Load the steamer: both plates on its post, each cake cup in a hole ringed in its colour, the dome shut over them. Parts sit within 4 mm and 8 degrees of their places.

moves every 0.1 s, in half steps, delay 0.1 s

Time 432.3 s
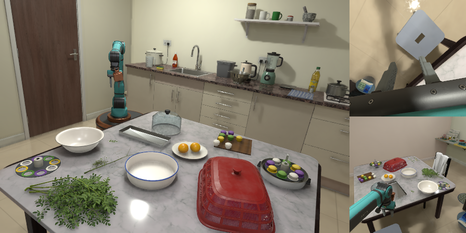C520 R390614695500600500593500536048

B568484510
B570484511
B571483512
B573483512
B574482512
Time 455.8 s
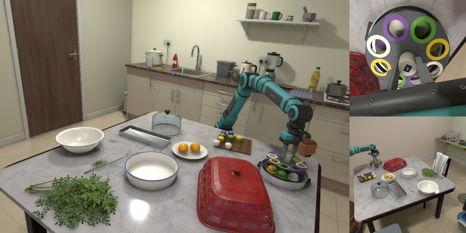C520 R652636500500600500600500508035

R499496502
hold
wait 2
R501496502500500500517
hold
hold
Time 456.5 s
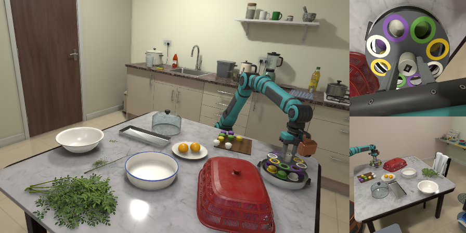C520 R652636500501600500600499508038

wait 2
R499484504
R499466504
R494444510
R486428518
R470428540
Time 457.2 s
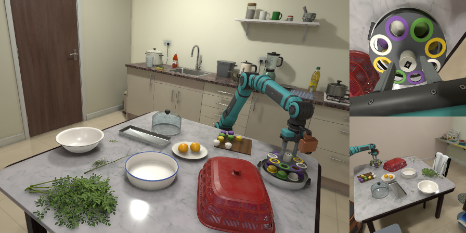C520 R652631500500600500600500508052

R447440565500500500496
R429464586
R418486600
R414504607500502500500
R412516610
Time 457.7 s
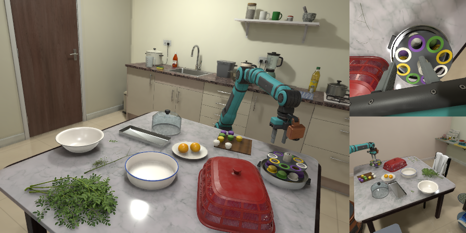C520 R642622512501600500600499508048

R412524608
R414530607
R414534607
R416538607
R415540605
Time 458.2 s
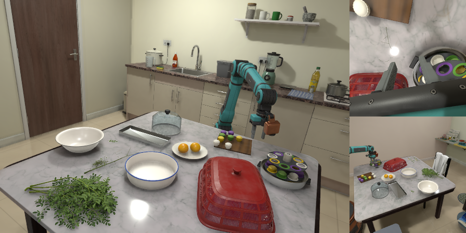C520 R623628535501600500600499507048

R415544605501502502500
R416548602
R418554602
R423560594
R431568586
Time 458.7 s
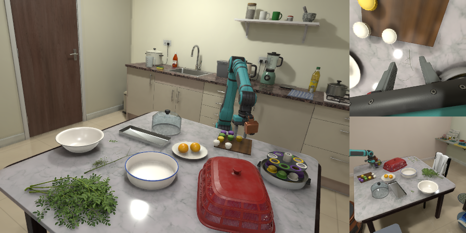C520 R605639555500600500600500506048

R446568567
R467562545
R483544521
R494524510
hold
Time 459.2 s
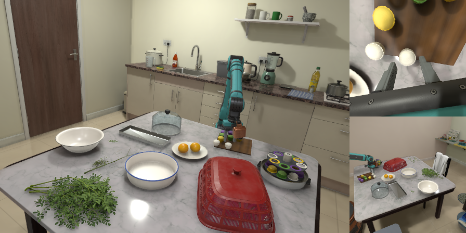C520 R597650565500600500600500506048

hold
hold
R499508502
R499518502
R499528502
R501530502
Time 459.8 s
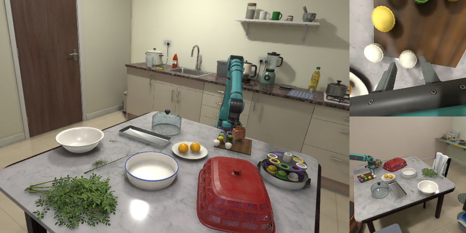C520 R597653566500600500600500506048

R501524502
R501516502
R501510502
hold
hold
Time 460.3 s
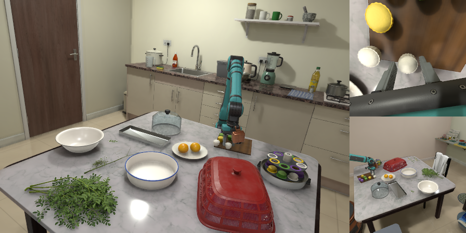C520 R597658566500600500600500506048

hold
R499498502500500500489
hold
hold
hold
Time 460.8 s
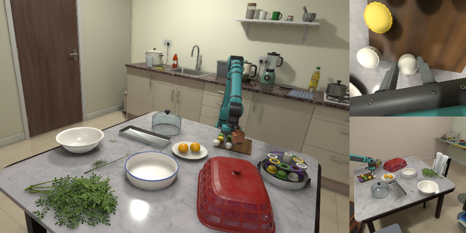C520 R597659566500600500600500506039

R501484502
R502462501
R512434490
R527410472
R548398449
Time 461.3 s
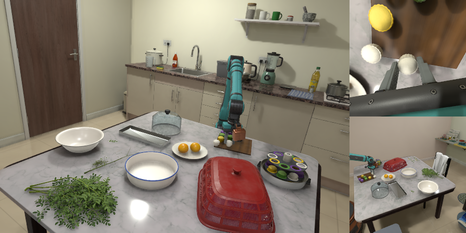C520 R598652565500600500600500506039

R566400430
R578410416
R586422407
R590430404
R591436402499498498500
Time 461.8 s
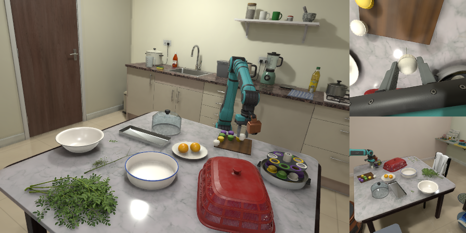C520 R612634550500600500600500506039

R592440399
R594446399
R596450398
R596452398
R598456396
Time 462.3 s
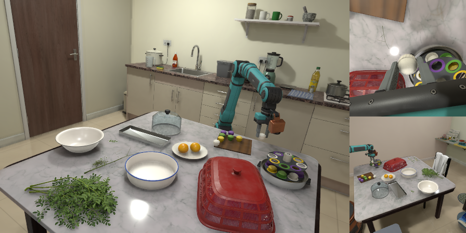C520 R631623529500600500600500507039

R598460396498498501500
R597466394
R599472393
R599484393499498498500
R597500394
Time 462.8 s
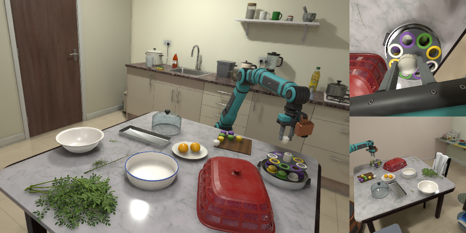C520 R651616507500600500600500508039

R588522407
R569548427
R547562452
R525562477
R510546491
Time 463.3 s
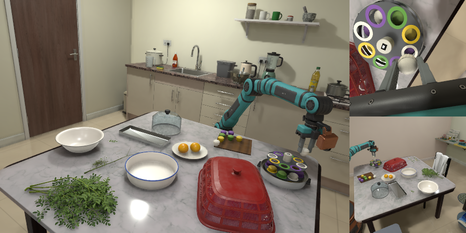C520 R666624491500600500600500508039

R502526499
hold
hold
hold
hold
R499512504
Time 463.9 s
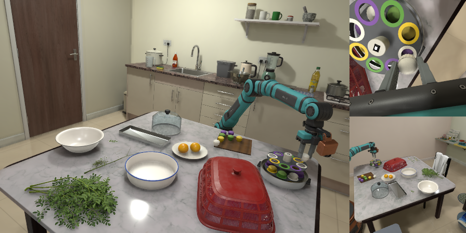C520 R667629490500600500600500508039

R499528504
R499540504
R499542502
R499534502
R499526502
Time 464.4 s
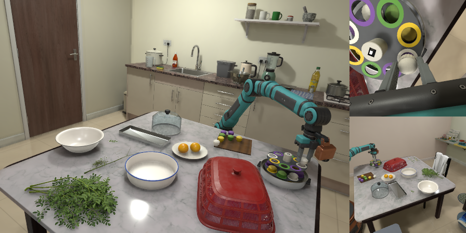C520 R667635490500600500600500508039

R501516502
R501508504
hold
R499500502
R499498502
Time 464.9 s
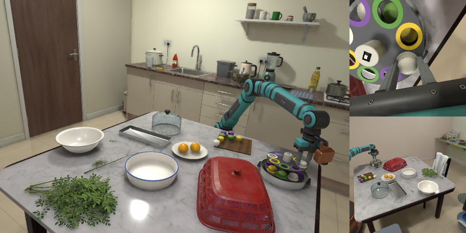C520 R667639490500600500600500508039

R499498502500500500509
hold
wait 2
R501492502
R501476502
R499454504
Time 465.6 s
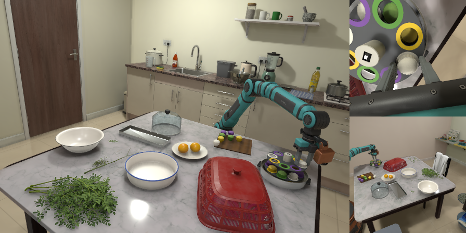C520 R666639490500600500600500508048

R497428511
R490408524
R479406550498498501500
R466416578498494501500
R455438606500490500500
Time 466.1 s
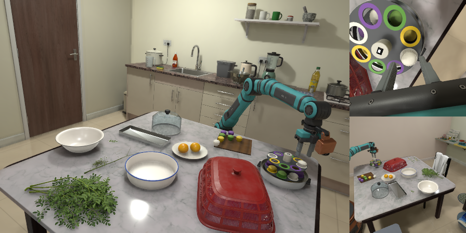C520 R666628492500600500600500508048

R447458623500486500500
R445478632500482500500
R444492634500480500500
R445502636500478500500
R442508635500476500500
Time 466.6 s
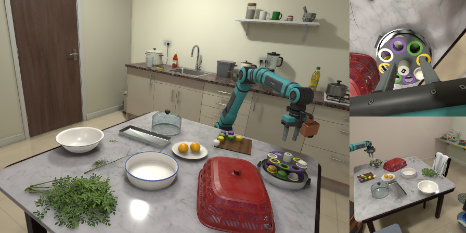C520 R655618516500600500598500518048

R442514635501474502500
R442516635501474502500
R444520634501474502500
R444522634502474499500
R444524634502472499500
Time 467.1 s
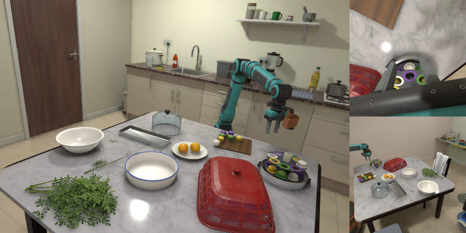C520 R643622542500600499594500535048

R443526632502472499500
R443528632500474500500
R443530632500474500500
R445532632500476500500
R445534630501476502500
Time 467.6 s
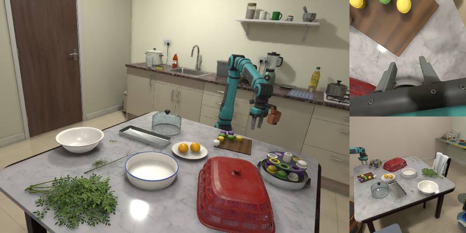C520 R632628569501600500585500552048

R445538630501478502500
R445542630501480502500
R446546627500482500500
R448552625500484500500
R453562615500488500500
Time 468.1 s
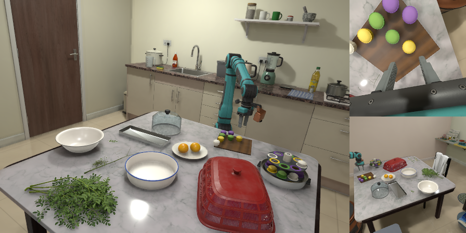C520 R620636594500600500576500565048

R458568601500490500500
R470568571
R481558545
R493538521
hold
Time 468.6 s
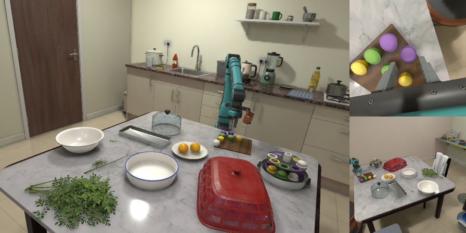C520 R613649613501600499572500570048

hold
R501500502
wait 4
R502498499
hold
hold
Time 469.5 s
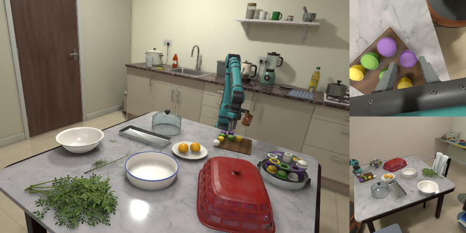C520 R612652613501600500572500570048

hold
hold
R501510502
R501520502
R501530502
R501530502
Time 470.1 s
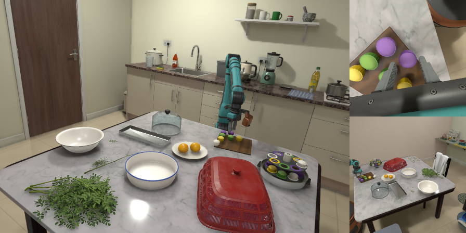C520 R612653613501600500572500570048

R501526502
R501518502
hold
R501504502
hold
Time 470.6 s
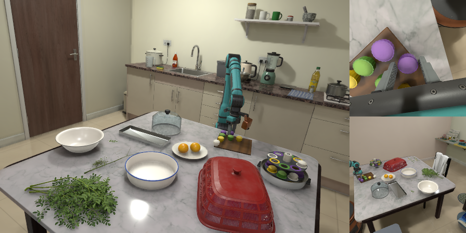C520 R612658613501600500572500570048

R501500502500500500490
R501498502
hold
hold
R501486502
R502466501
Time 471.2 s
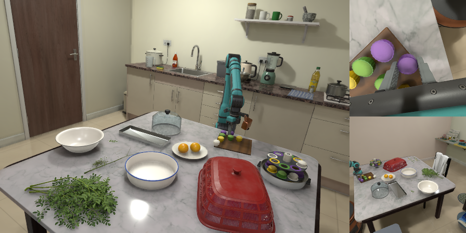C520 R612659613501600500572500570039

R506438490
R513414472
R520404447
R530406421
R537416402
